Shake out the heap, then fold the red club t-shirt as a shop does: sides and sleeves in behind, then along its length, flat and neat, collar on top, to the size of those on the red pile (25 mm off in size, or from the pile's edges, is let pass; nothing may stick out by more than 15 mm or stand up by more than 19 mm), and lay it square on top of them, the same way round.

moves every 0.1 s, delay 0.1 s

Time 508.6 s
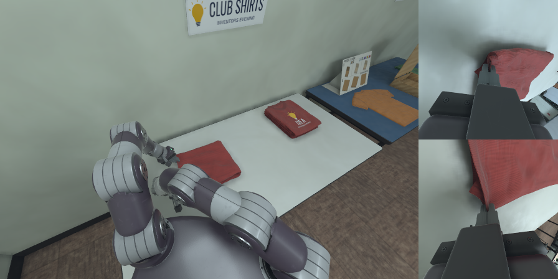C549 R477698333544587524577450540005e488594295 L452698380544587523577450539003e438589332

R501499500
R501499499
hold
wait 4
R500499500
hold
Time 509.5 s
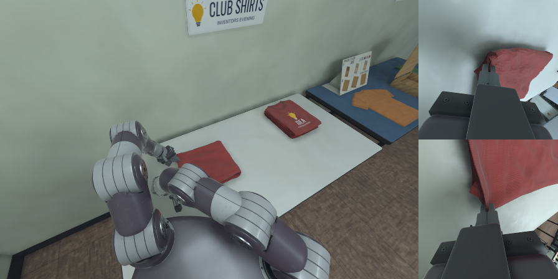C549 R477698333544587524577450540005e488594295 L452698380544587523577450539003e438589332

hold
hold
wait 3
R505496502500499503500 L505495501500500501500
R510492504500497507500 L510491503500500503500
R513487506500496510500 L515487505500500505500
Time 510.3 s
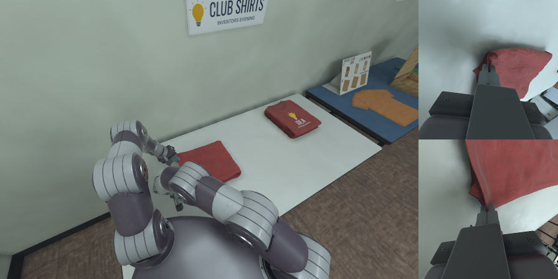C549 R479697334539589524579454542005e491590296 L454696381543588523578452539003e441587332

R516484507501496511500 L518485506500500506500
R518482508501496512500 L520482507500500507500
R520480509500496513500 L521481507500500508500
R521478510500497512500 L522478509499500508500
R522477510500499511500 L522477509499499508500
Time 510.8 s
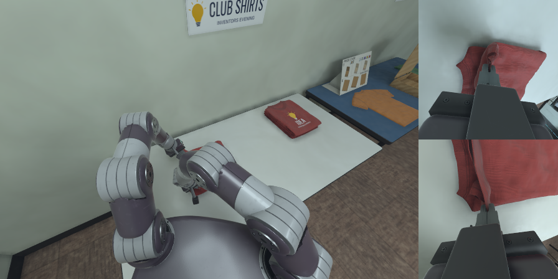C549 R489687339515595527584473547005e505572299 L464687386530593522584463540003e452577333

R521477510499500509500 L521478509500499508500
R521476510498500508500 L521477510500499507500
R521476509497501507500 L520477509501498507500
R521477509496501506500 L520476509502498507500
R520476509496501506500 L520475510503498506500
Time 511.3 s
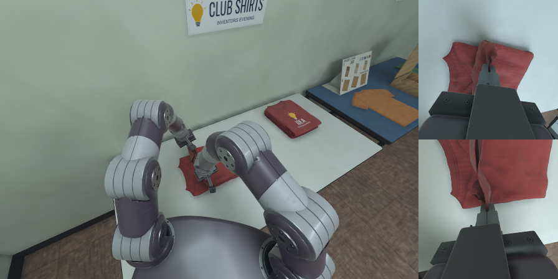C549 R500674345500597523587488548005e520558302 L475674392516596524587475542003e463567332

R520476509497502505500 L520476510503498505500
R521476509497501504500 L520475510504498505500
R521475508498501504500 L520475510505498504500
R521475508 L521475510505499501500
R521475509501500501500 L521474509505500499500
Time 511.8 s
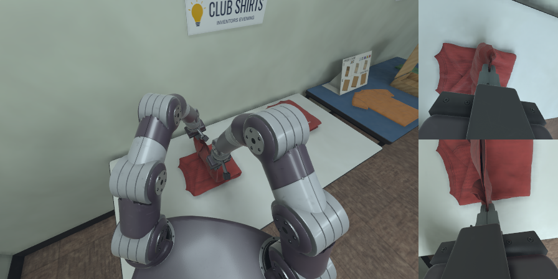C549 R511661350493598519589498546005e531549300 L486661398508594532588478543003e471561328

R521475510503500500500 L521474509505500498500
R520474510505500500500 L521474509506500497500
R520473509506501500500 L521473509506500497500
R521473509506501500500 L521473509506501497500
R521474509507500500500 L521473509506501496500
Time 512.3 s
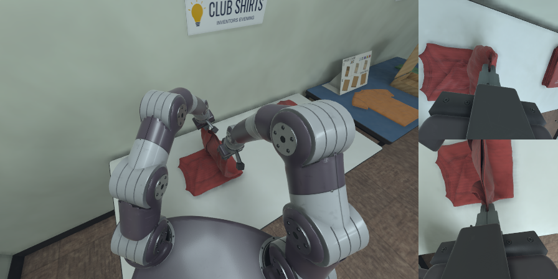C549 R522647356492596527589494545005e540542293 L498647404512590542587470540003e474557324

R522475509507500499500 L522474509506500496500
R524478511506501498500 L524478510506500496500
R527484512504501498500 L527484512506501495500
R529493514503501497500 L529493514505501496500
R527503514501501497500 L527503513503501497500
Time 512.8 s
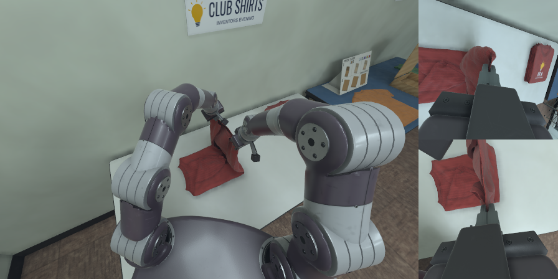C549 R536637363495593536589488544005e546539289 L511637411519584551584459535003e478557324

R512515506499500498500 L512514505500500499500
R495522496497500500500 L494522496497500501500
R483524489495500501500 L483524489495500502500
R477524486493500501500 L478523487495500503500
R476523486493500501500 L476523487494500504500
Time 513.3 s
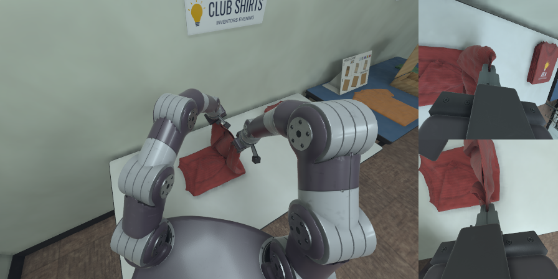C549 R534649361496595529589490544005e544543296 L509649409517587546585463537003e479562327

R477523487494499501500 L477523487493500504500
R478523487494499501500 L478523487494499504500
R478523486494500501500 L478524487494499504500
R478523486495500501500 L478523487494500504500
R478524487495500500500 L478523487493500504500
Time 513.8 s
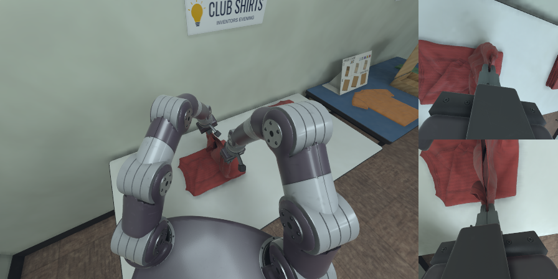C549 R522662354495598518589496546005e536550303 L497662402511593535587474542003e475565330

R478523488495500500500 L479523487493500503500
R479523488496500500500 L479523488494500503500
R481520489497500500500 L481521489494500503500
R483518490497500501500 L483518490495499503500
R487514492497500501500 L486513492496500502500
